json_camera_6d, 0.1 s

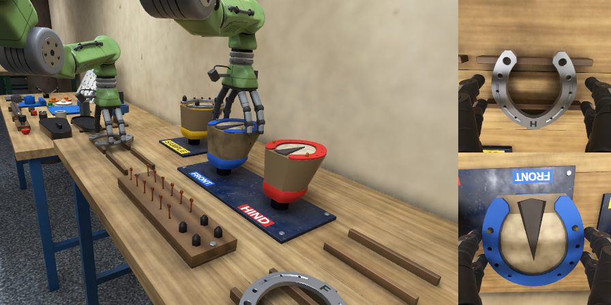R 19 -77 835, -7 94 33, -59 -30 75, 126, tips 19 -74 147, 18 71 147, -18 70 147, -18 -73 146. L -385 -61 1034, -6 94 33, -59 -29 75, 126, tips 19 73 147, 18 -73 147, -18 -74 146, -18 74 147. Base. Camera 346, 6 -94 -33
{"right": {"position": [0.019, -0.077, 0.835], "rotation": [-0.803, 0.142, -0.578, -0.591, -0.301, 0.748], "gripper": 0.126, "thumb": [0.019, -0.074, 0.147], "index": [0.018, 0.071, 0.147], "middle": [-0.018, 0.070, 0.147], "ring": [-0.018, -0.073, 0.146]}, "left": {"position": [-0.385, -0.061, 1.034], "rotation": [-0.803, 0.152, -0.576, -0.593, -0.295, 0.749], "gripper": 0.126, "thumb": [0.019, 0.073, 0.147], "index": [0.018, -0.073, 0.147], "middle": [-0.018, -0.074, 0.146], "ring": [-0.018, 0.074, 0.147]}, "base": [0.000, 0.000, 0.000]}

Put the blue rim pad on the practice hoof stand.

{"right": {"position": [0.019, -0.077, 0.834], "rotation": [-0.802, 0.141, -0.580, -0.593, -0.303, 0.746], "gripper": 0.126, "thumb": [0.019, -0.075, 0.147], "index": [0.018, 0.072, 0.147], "middle": [-0.018, 0.072, 0.148], "ring": [-0.018, -0.074, 0.147]}, "left": {"position": [-0.387, -0.050, 1.037], "rotation": [-0.803, 0.157, -0.575, -0.594, -0.296, 0.748], "gripper": 0.125, "thumb": [0.019, 0.072, 0.147], "index": [0.018, -0.069, 0.146], "middle": [-0.018, -0.070, 0.147], "ring": [-0.018, 0.068, 0.147]}, "base": [0.000, 0.000, 0.000]}
